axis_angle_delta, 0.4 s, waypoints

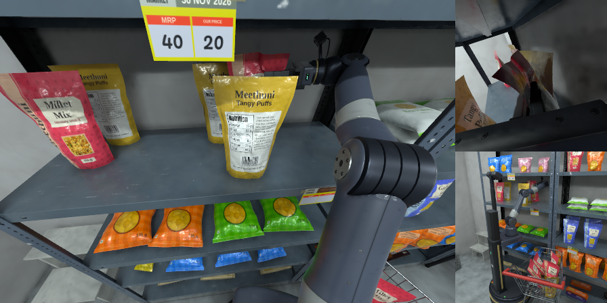R 577 173 1513, 0 100 -10, 100 0 0, 2. Base. Head 13 38. Camera 26 174 1616, 77 18 -61, 23 -97 0

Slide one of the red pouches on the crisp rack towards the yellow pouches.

position: 0.0 0.0 -1.0; rotation: 0.85 -0.13 -0.51 0.3; gripper: 0.0
base: 0.0 0.0 0.0
head: -0.1 0.0
